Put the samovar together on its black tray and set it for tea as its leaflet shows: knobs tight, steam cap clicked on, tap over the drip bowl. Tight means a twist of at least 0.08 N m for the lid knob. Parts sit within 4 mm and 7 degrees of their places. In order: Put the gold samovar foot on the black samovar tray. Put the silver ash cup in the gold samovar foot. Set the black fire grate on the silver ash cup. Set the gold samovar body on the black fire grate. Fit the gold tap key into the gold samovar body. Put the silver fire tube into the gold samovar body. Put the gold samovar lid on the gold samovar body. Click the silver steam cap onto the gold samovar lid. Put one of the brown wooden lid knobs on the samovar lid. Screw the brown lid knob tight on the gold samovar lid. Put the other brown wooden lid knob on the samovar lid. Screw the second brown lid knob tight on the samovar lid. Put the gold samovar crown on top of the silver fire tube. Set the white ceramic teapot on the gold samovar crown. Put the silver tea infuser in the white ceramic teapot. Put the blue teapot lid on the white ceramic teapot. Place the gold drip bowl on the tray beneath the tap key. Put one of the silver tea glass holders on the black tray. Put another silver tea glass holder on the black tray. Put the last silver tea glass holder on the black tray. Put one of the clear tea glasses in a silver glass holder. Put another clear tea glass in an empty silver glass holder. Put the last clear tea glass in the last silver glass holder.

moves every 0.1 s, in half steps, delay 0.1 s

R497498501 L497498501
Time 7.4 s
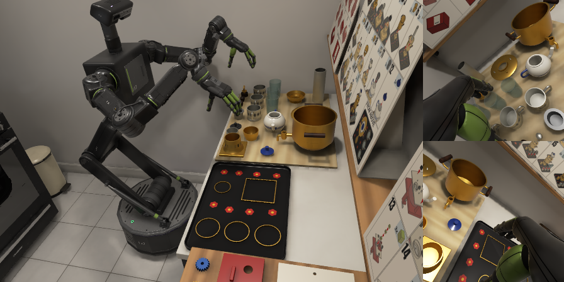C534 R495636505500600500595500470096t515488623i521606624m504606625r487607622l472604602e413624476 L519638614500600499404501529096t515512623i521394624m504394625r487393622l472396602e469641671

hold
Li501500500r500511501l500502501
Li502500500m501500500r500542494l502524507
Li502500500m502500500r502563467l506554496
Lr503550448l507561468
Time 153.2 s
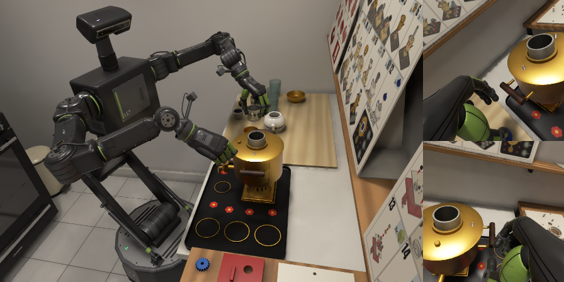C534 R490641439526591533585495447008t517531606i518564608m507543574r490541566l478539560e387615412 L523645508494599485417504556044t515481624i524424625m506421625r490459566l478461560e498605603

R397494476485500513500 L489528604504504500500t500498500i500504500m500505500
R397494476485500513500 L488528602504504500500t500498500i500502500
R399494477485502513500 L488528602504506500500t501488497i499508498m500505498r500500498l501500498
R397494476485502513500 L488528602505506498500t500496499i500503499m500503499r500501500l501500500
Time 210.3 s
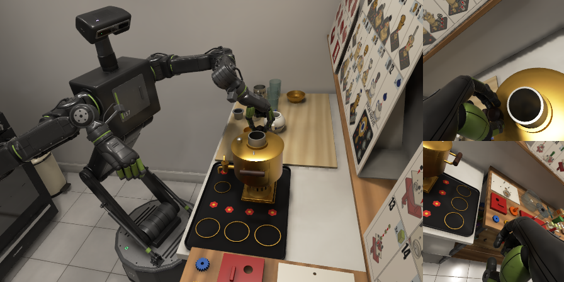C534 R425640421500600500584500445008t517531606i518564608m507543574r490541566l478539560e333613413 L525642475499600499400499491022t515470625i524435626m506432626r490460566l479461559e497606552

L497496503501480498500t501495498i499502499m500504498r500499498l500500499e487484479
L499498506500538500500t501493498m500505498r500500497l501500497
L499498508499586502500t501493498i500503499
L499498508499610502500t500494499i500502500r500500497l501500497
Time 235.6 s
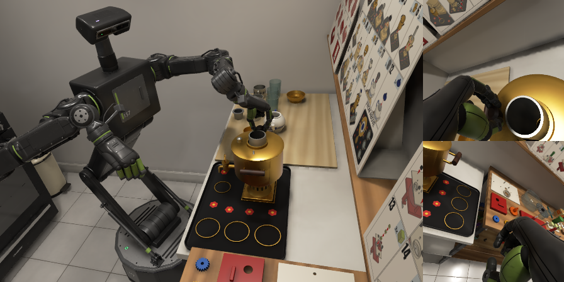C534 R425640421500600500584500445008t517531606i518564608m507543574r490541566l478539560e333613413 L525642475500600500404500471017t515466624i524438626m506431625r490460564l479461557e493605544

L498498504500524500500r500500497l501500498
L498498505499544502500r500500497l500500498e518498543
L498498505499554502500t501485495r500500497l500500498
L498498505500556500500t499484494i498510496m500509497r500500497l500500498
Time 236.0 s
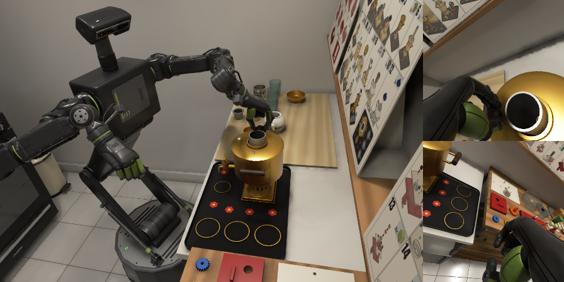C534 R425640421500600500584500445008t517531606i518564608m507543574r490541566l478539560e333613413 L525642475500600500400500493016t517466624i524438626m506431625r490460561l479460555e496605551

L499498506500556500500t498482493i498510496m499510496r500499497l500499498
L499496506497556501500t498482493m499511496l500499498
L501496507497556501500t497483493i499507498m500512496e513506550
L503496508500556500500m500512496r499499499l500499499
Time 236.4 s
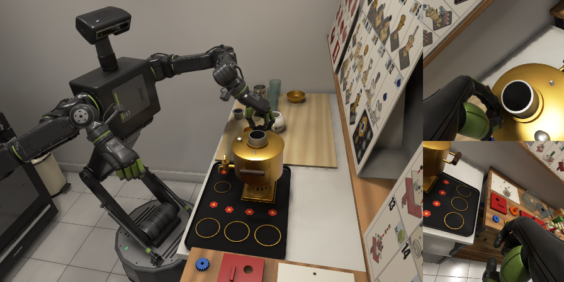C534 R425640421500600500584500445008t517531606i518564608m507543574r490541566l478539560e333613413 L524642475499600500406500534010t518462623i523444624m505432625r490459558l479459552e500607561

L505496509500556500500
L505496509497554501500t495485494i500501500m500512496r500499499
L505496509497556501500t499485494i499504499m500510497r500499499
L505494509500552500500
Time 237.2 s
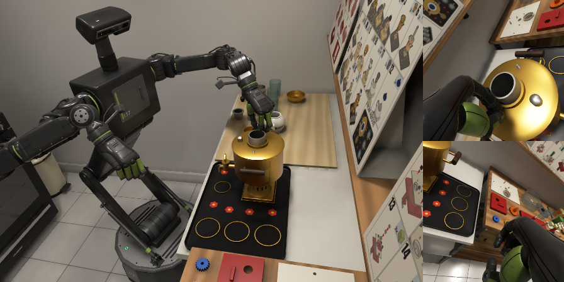C534 R425640421500600500584500445008t517531606i518564608m507543574r490541566l478539560e333613413 L524642475499600500443499582002t521457622i522447623m506434625r490457556l478458551e502611570

L504496506498502499500m500511496
L504496506500516500500
L503496508500530500500
L504498506500524500500
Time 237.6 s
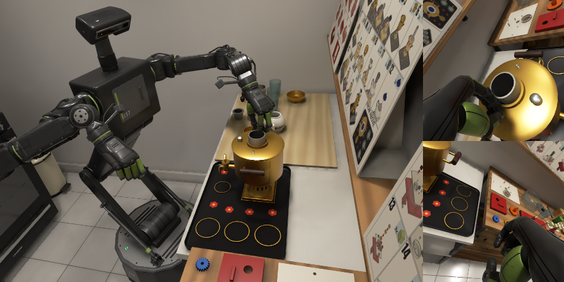C534 R425640421500600500584500445008t517531606i518564608m507543574r490541566l478539560e333613413 L524642475499600500450500586001t522457622i523447624m506435625r490457556l478458551e502612571

Lt496486494i498507497
hold
hold
L501498507500516500500
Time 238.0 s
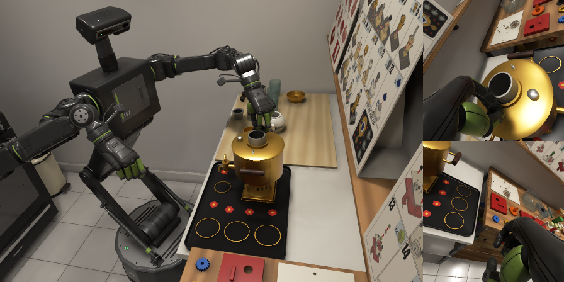C534 R425640421500600500584500445008t517531606i518564608m507543574r490541566l478539560e333613413 L524642475499600500456500590001t522456622i523447624m506435625r490457556l478458551e502613571

L503498508500532500500
L504498506500524500500i499508497e500500496
hold
Lm500510496
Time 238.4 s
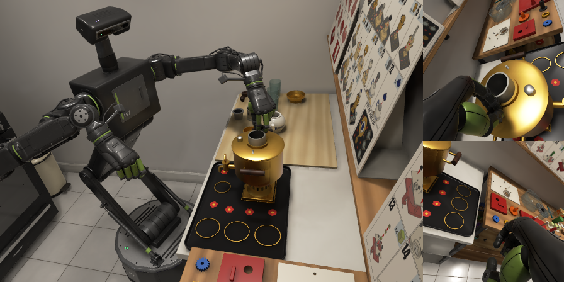C534 R425640421500600500584500445008t517531606i518564608m507543574r490541566l478539560e334613413 L524642475499600499471500596000t522456622i523446624m506436625r490457556l478458551e502613571

hold
L503498508503502499500
L503498508502518501500t496486494
L504498506500530500500
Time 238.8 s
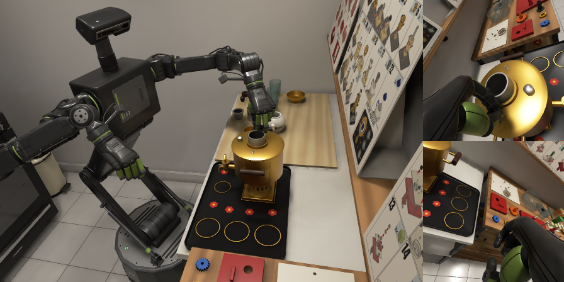C534 R425640421500600500584500445008t517531606i518564608m507543574r490541566l478539560e334613413 L524642475499600500476500597000t522455622i523446624m506436625r490457556l478458551e502613570

L504498506500522500500m499510496
Li498509496
Lm500510496
hold
hold
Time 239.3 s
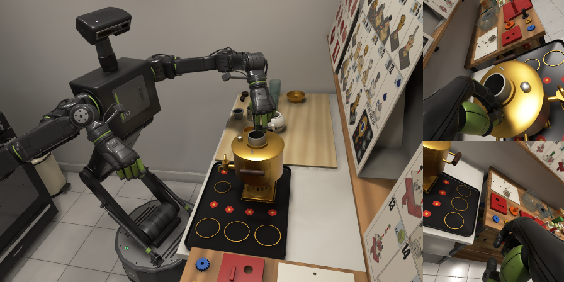C534 R425640421500600500584500445008t517531606i518564608m507543574r490541566l478539560e334613413 L524642475499600500485500599000t522455622i522446625m505437625r490457556l478458551e502614569

L501500507501488498500t495489495i499509497m500509497
L501498507501476498500i499508497
L503496508502480501500t495490496m500509497
L504494506502490501500
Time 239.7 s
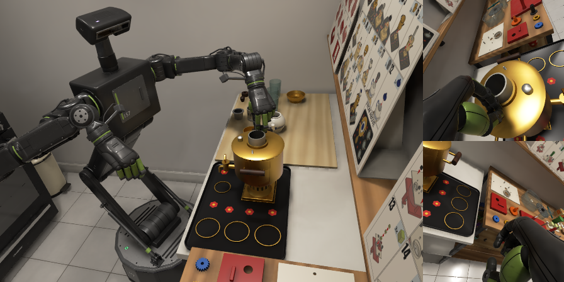C534 R425640421500600500584500445008t517531606i518564608m507543574r490541566l478539560e334613413 L524642475499600499475500597000t521455622i523446625m506436625r490457556l478458551e502614570

L500494504502486501500t496490496
L498494505501478498500
L496496505501472498500
L496496505500472500500
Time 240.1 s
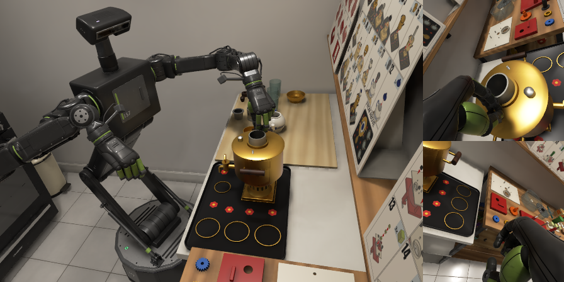C534 R425640421500600500584500445008t517531606i518564608m507543574r490541566l478539560e334613413 L524642475500600500462500593000t520456622i523447624m506435626r490457556l478458551e502612571

L496498505m500510496
L499502506502492501500
hold
hold
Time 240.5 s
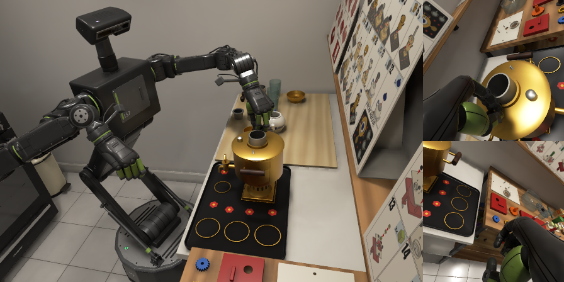C534 R425640421500600500584500445008t517531606i518564608m507543574r490541566l478539560e334613413 L523642475499600500456500590001t520456622i523447624m507435626r490457556l478458551e502612571

L500498504
L500496504i499506498e499488497
L497496501500492500500e499488497
L496496500500484500500
L496498500500486500500
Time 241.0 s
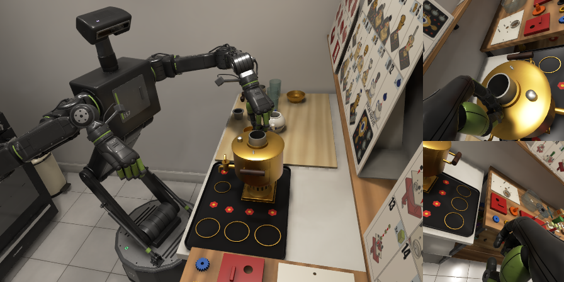C534 R425640421500600500584500445008t517531606i518564608m507543574r490541566l478539560e333613413 L523642475499600500452500588000t519456623i522447625m507435626r490457556l478458551e502610570

L496500500i499506497
L497502501
L499502502
hold
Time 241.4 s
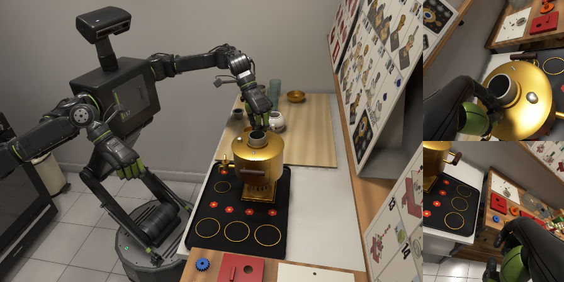C534 R425640422500600500584500445008t517531606i518564608m507543574r490541566l478539560e333613413 L522642475500600499449500586000t519457623i522448624m507435626r490457556l478458551e502610570

hold
L499498502
L499496502
L500496500502496501500
L498496499501492498500
L497500501501494498500
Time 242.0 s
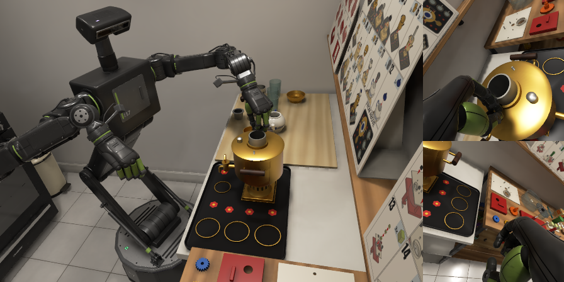C534 R425640421500600500584500445008t517531606i518564608m507543574r490541566l478539560e333613413 L522641474499600500447500585000t519457623i522448624m507435626r490457556l478458551e501610569

L499502502
hold
hold
Li500505498
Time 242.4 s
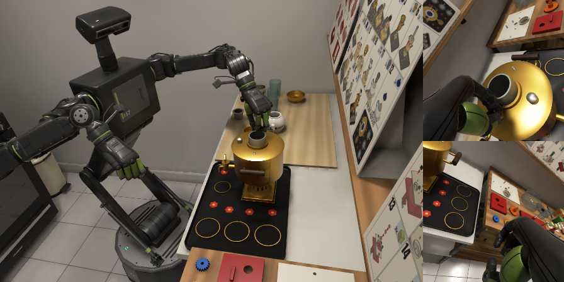C534 R425640422500600500584500445008t517531606i518564608m507543574r490541566l478539560e333613413 L522641474500600500446500584000t519457623i522448624m507436626r490457556l478458551e501610569

Lt498496498i501500499m499505497r500501502l501501501
Lt497510501i501489501m500498499r500502506l501503503
Lt496519501i502482501m500494499l501502507
Lt497518502i502482502m500494500
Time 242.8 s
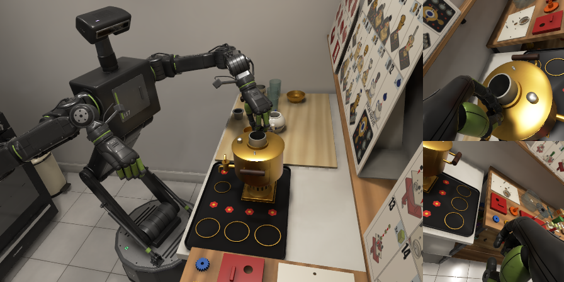C534 R425640422500600500584500445008t517531606i518564608m507543574r490541566l478539560e333613413 L522641474500600500446500584012t516466623i522446623m507431625r490459561l479461555e501610569

Lt499512501i501478503r500500502l500500504
Li501479502r500500502
Lt500502500i501479502m499502499r500500502l500500502
Li502480502r500500502l500500501
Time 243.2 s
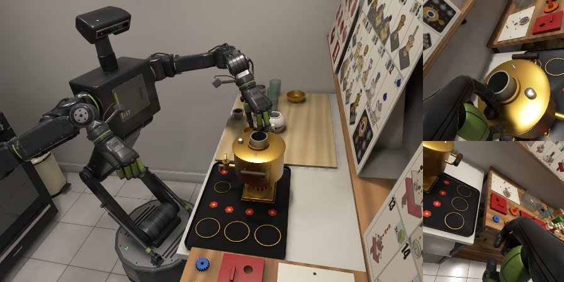C534 R425640422500600500584499445008t517531606i518564608m507543574r490541566l478539560e334613413 L522641474500600499446501584034t515477624i522434624m507422626r490459564l479461559e501610569

Li502481501m499507498r500500502
Li502481501m499509498
Lm499511498
Li503482501m499513498
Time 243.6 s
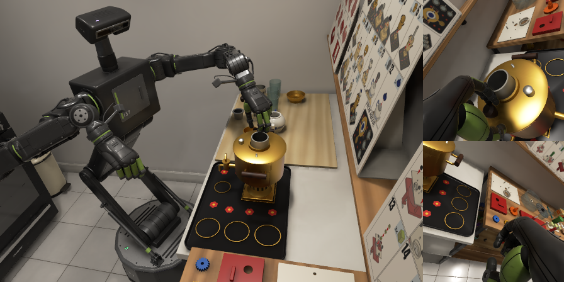C534 R425640422500600500584500445008t517531606i518564608m507543574r490541566l478539560e334613413 L522641474500600499446501584038t515478624i523430625m507420626r490459565l479461560e501610569

Lm499515497
Lm499516497
Li503482501m498518496
Li504482501m498519496
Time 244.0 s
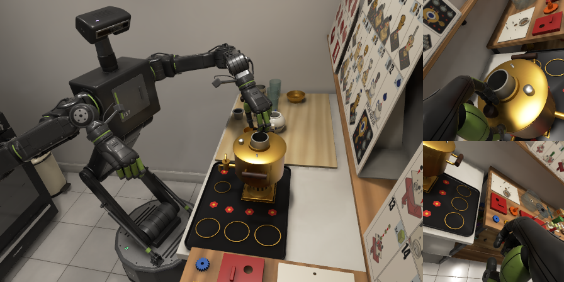C534 R425640422500600500584499445008t517531606i518564608m507543574r490541566l478539560e334613413 L522641474500600499446501584038t515478624i523430625m507421626r490459565l479461560e501610570

Lm498520495
Lm499521495
Lm499521494
Li504480500m498522494
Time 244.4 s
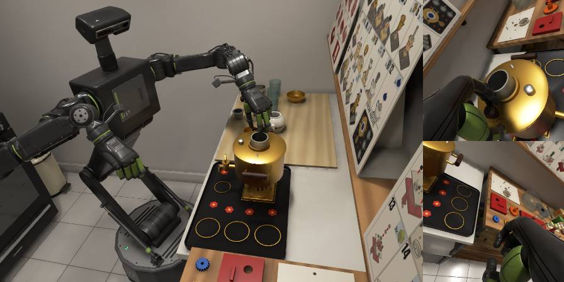C534 R425640422500600500584499445008t517531606i518564608m507543574r490541566l478539560e334613413 L522641474500600499446501584036t515478624i523431625m507423626r490459565l479461560e501610570

Lm498522493
Li504479500m498522493
Li504478500m499522492
Lt500502500i504475500m499521492
L503506503i504474500
L505506504i503473500
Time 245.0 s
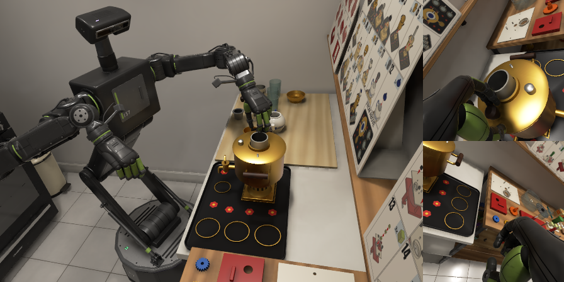C534 R425640422500600500584500445008t517531606i518564608m507543574r490541566l478539560e334613413 L522641474500600499447501584036t515479625i524432625m507425626r490459565l479461560e501610570

L506506507i503472499m498521491
L506506507m498521491
L502502505i500501500m500501500
L500496504i498516501m501486506
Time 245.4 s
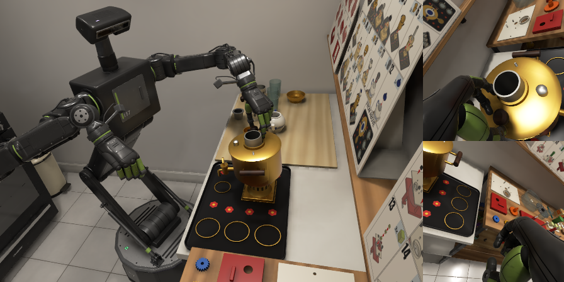C534 R425640421500600500584500445008t517531606i518564608m507543574r490541566l478539560e334613413 L523642475500600500446500584041t515481625i526404624m505445618r490459565l479461560e502610570

L498496505i498522501m501483507
L498496505i499518500m501488504
L498498505i500513499
L499498506i500509499
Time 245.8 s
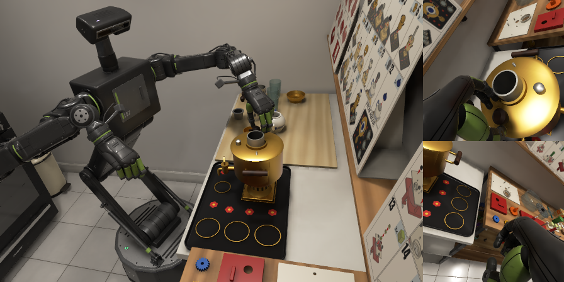C534 R425640422500600500584500445008t517531606i518564608m507543574r490541566l478539560e333613413 L524642476500600500445500584038t515480624i523427626m506428625r490459565l479461560e502610571

L502498505i500503499
L504498506
Li500498500
Li500497500
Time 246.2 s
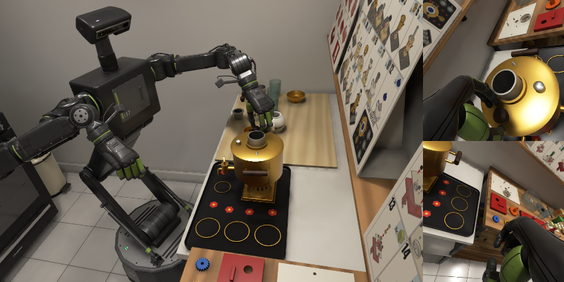C534 R425640421500600500584500445008t517531606i518564608m507543574r490541566l478539560e333613413 L524642476500600500446500584036t515480625i523432624m506427625r490459565l479461560e502610571

Li500496501
Li501496501
L498498504500498500500t500499500m500501500
L498498504500484500500
L499498502500470500500
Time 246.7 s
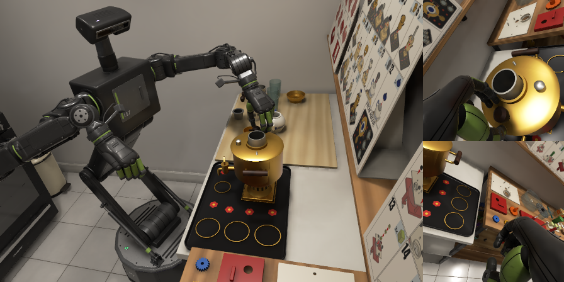C534 R425640421500600500584500445008t517531606i518564608m507543574r490541566l478539560e333613413 L524642477500600500444500583037t515480625i524428625m506427625r490459565l479461560e502610571

L499496502500464500500
L499496502500462500500
L499496502500460500500
L498498504501460498500
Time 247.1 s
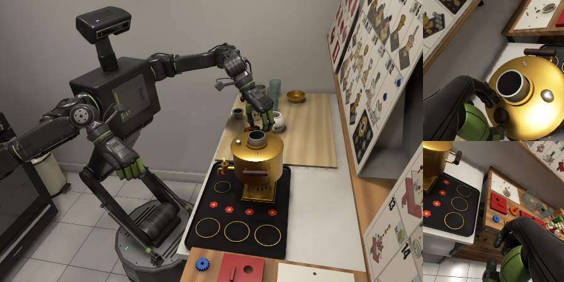C534 R425640421500600500584500445008t517531606i518564608m507543574r490541566l478539560e333613413 L524642476499600500426499568037t515479625i524427626m506428625r490459565l479461560e501609569

L497498503501462498500
L497498503500462500500e494486475
L495498502500460500500
L497498503501460498500
